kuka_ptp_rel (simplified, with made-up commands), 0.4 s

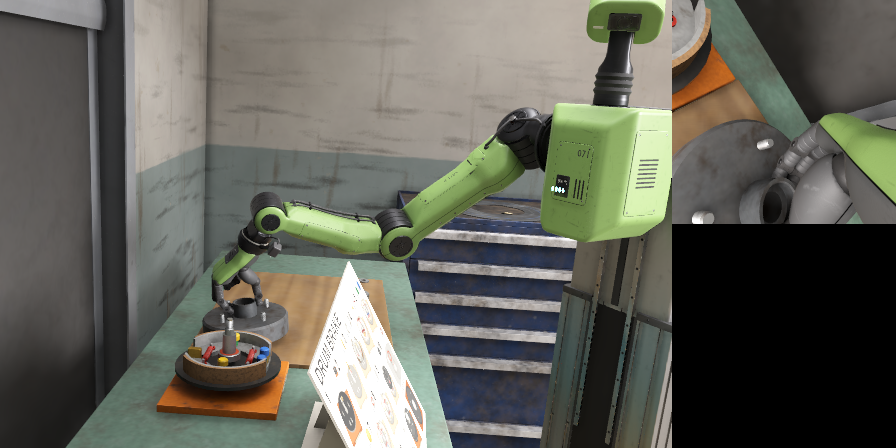R joints 39 24 65 -87 3, 592 -429 900, -35 -18 -92, 89 -38 -26, 43, tips 18 8 125, 24 67 126, 8 65 126, -10 43 56. Torso joints 741. Base. Camera 1097 762 1380, -51 -83 -22, -86 51 6

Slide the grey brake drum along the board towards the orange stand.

PTP_REL {A1 1.19, A2 -0.06, A3 -1.49, A4 -0.56, A5 -0.84}
GRIP(28.1)
SET_thumb({thumb_x -1.8, thumb_y -0.5, thumb_z 0.0})
